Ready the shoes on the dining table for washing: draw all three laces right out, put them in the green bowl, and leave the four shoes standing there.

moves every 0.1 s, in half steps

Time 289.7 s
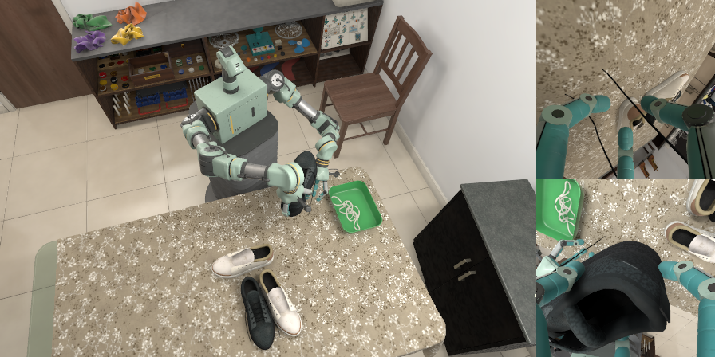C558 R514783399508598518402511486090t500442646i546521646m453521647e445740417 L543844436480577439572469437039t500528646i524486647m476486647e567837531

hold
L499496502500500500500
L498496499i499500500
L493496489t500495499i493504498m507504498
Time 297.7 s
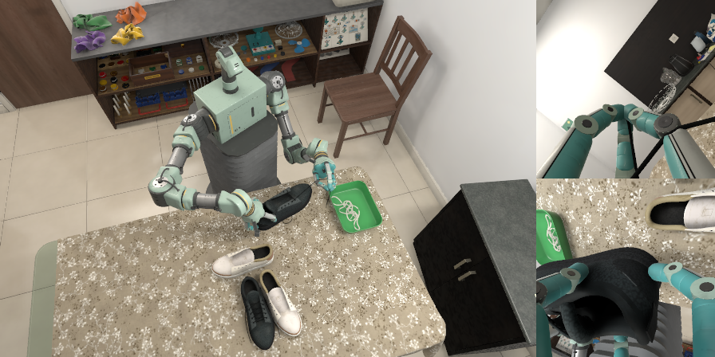C558 R484815396532593520408525531083t500446647i538514646m451521647e399764402 L548781412508471404409537482000t500505648i504496648m494496648e524853504

R458546499505518497500t499528495i489500498m533475489 L443482528464484507500e419538518
R475528500t499529495
Rt499529495m531476491 L487488515489498501500
Rt499527495i489500498m530476490
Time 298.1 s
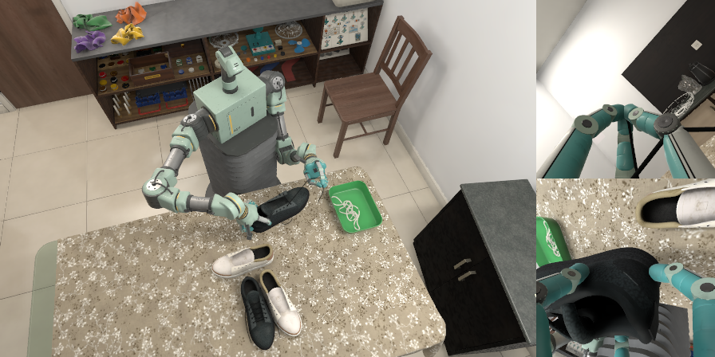C558 R480819395534592520410525536082t500447646i538515646m451522647e392769402 L543780414514460409409532472000t500505648i504495648m494496648e513858506

R496504501499502502500t499528495i488500498m530475491
hold
hold
L498492506
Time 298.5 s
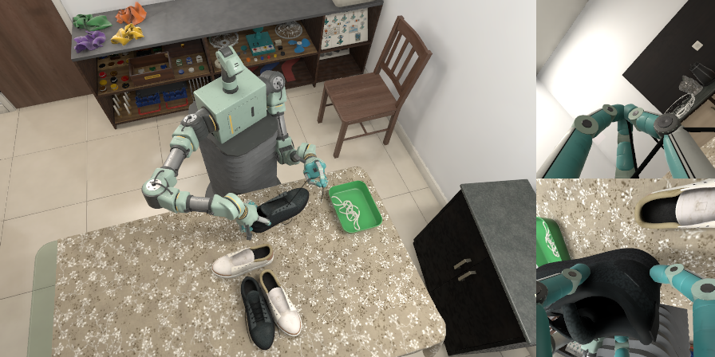C558 R480820395534592519410526536082t500448646i538516646m450522647e392769402 L542779415514459410410532472000t500504648i504495648m494496648e513858507

Rt499526495i488500498
R499498502
hold
hold
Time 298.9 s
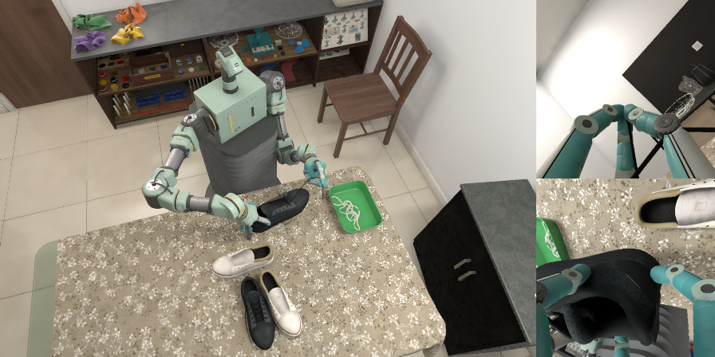C558 R480820395534592519410525536082t500448646i537517646m450523647e392769402 L542779415514459410409532472000t500504648i504495648m494496648e513858507

hold
Rt499525495i488500498
Rt499525496i487500498
hold
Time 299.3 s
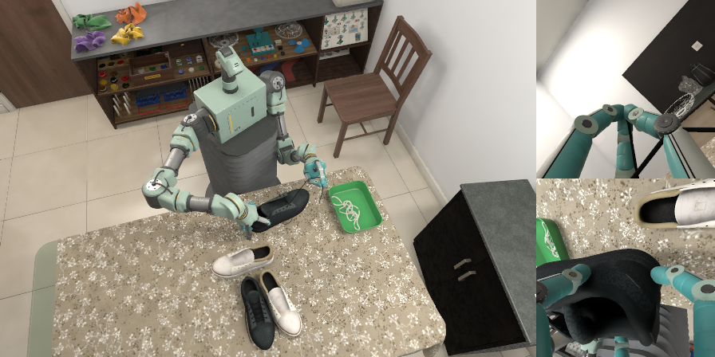C558 R480820395534592519410525536082t500449646i537518646m449523647e392769402 L542779415514460410409532472000t500504648i504495648m494496648e513858507

hold
hold
hold
Rt499524496i487500498
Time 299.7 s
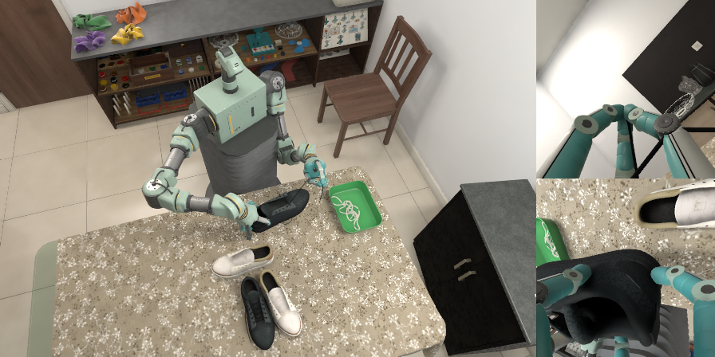C558 R480820395534592519410525536082t500449646i537519646m449523647e392769402 L542779415514460410409532472000t500504648i504495648m494496648e513858507

hold
hold
hold
hold
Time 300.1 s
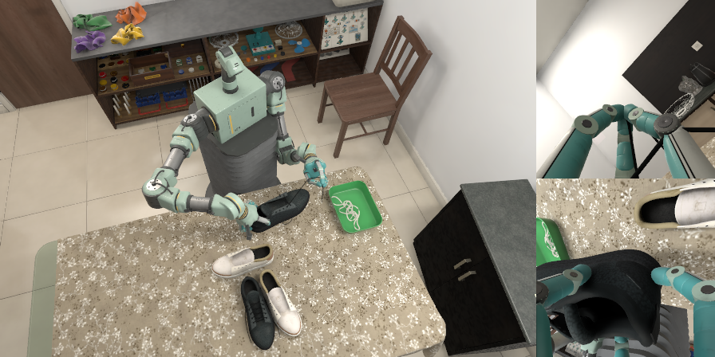C558 R480820395534592519410525536082t500449646i536519646m449523647e392769402 L542779415514460410409532472000t500504648i504495648m494496648e513858507

hold
Rt499523496i487501498
hold
hold
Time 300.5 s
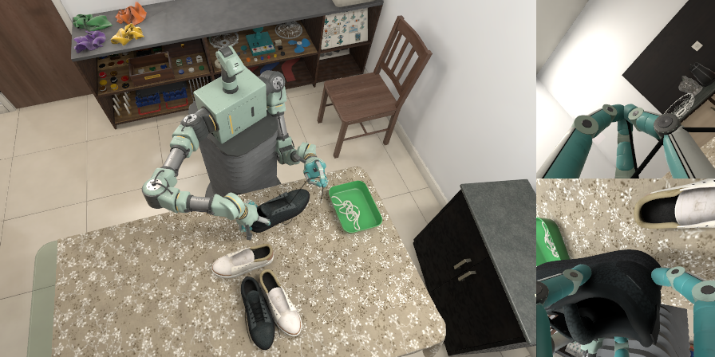C558 R480820395534592519410525536082t500450646i536520646m448523647e392769402 L542779415514460410409532472000t500504648i504495648m494496648e513858507

hold
hold
hold
hold
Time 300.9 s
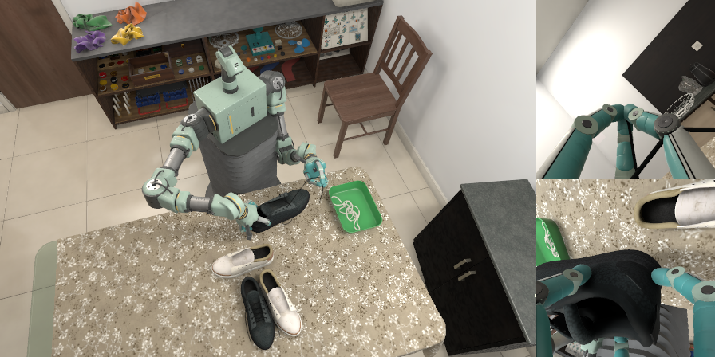C558 R480820395534592519410525536082t500450646i536520646m448523647e392769402 L542779415514460410409532472000t500504648i504495648m494496648e513858507

hold
hold
hold
Rt499523496i487502498
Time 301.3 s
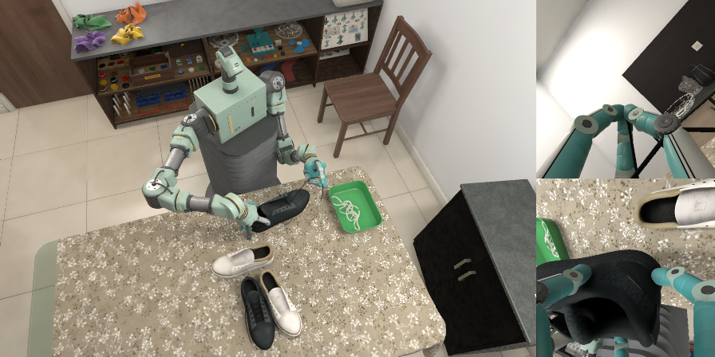C558 R480820395534592519410525536082t500450646i536520646m448523647e392769402 L542779415514460410409532472000t500504648i504495648m494496648e513858507

hold
hold
hold
hold
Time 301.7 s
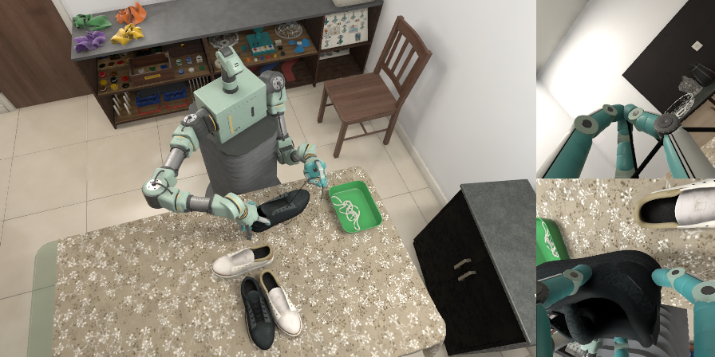C558 R480820395534592519410525536082t500450646i535521646m448523647e392769402 L542779415514460410409532472000t500504648i504495648m494496648e513858507

hold
hold
hold
Rt499522496i487501498
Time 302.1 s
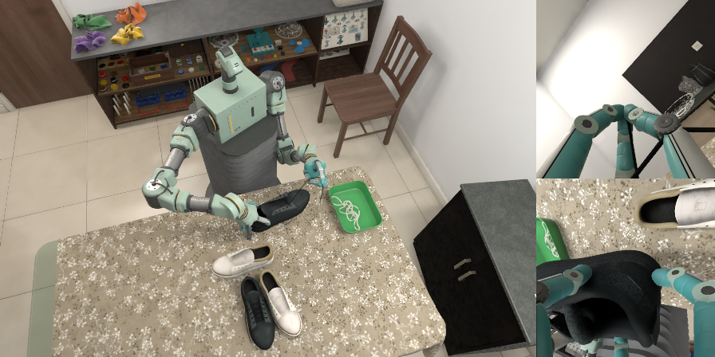C558 R480820395534592519410525536082t500450646i535521646m448523647e392769402 L542779415514460410409532472000t500504648i504495648m494496648e513858507

hold
hold
hold
hold
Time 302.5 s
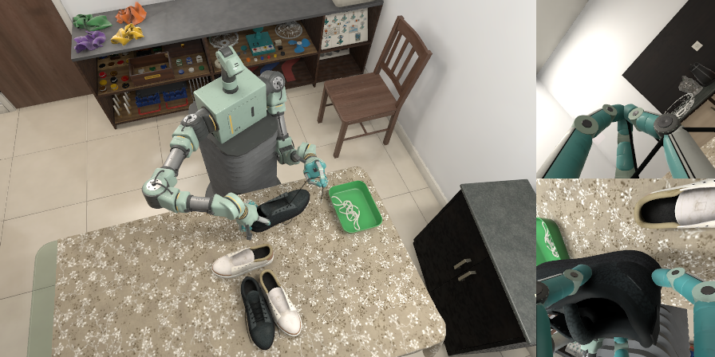C558 R480820395534592519410525536082t500450646i535521646m448523647e392769402 L542779415514460410409532472000t500504648i504495648m494496648e513858507

hold
hold
hold
hold
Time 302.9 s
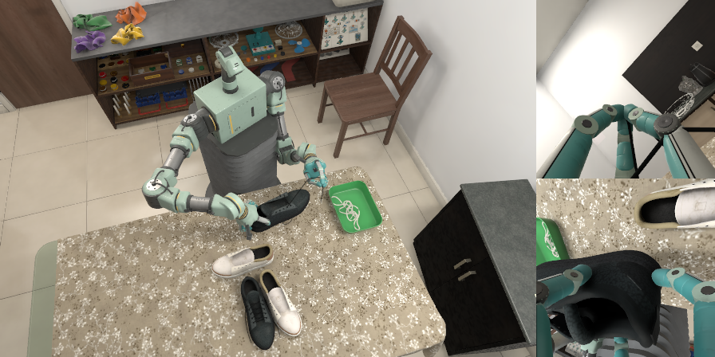C558 R480820395534592519410525536082t500450646i535521646m448523647e392769402 L542779415514460410409532472000t500504648i504495648m494496648e513858507

hold
hold
hold
hold
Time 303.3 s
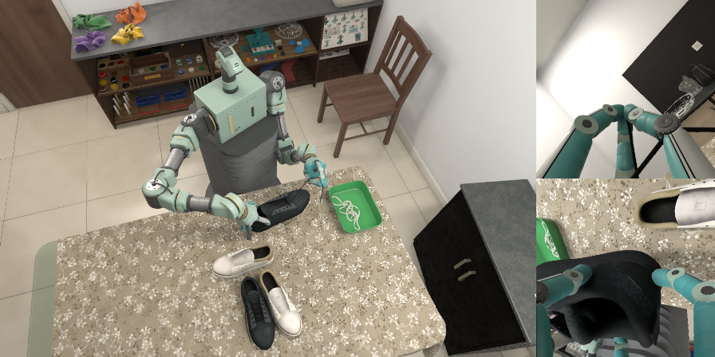C558 R480820395534592519410525536082t500450646i535521646m448523647e392769402 L542779415514460410409532472000t500504648i504495648m494496648e513858507

R498496499503500499500 L502488507492502498500
R497496497503496497500t499522497i486502498 L507484511488504498500
R496498494503494497500t499522497 L511482512
R497502491503490497500t499522497 L515480513494502498500
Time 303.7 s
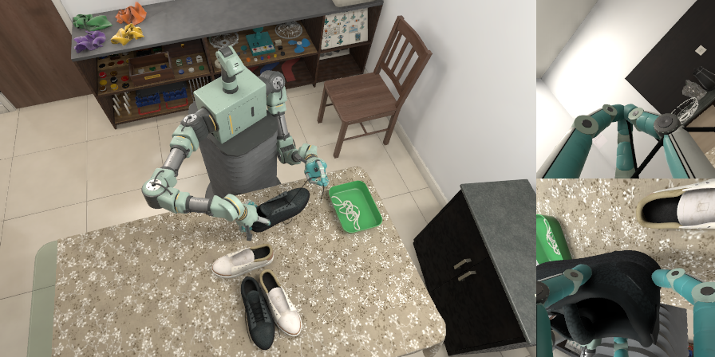C558 R480819395535591521410526535082t500450646i534521646m447522647e392769402 L543778415513456411409531472000t500504648i504495648m494496648e515858508

R498506487503488497500t499522496 L515478513499502497500
R500508481504486495500 L515478513501500496500
R500510479504482495500t499523496i489497498m537475489 L515478513504500495500
R502512475504482493500 L516478516506500496500
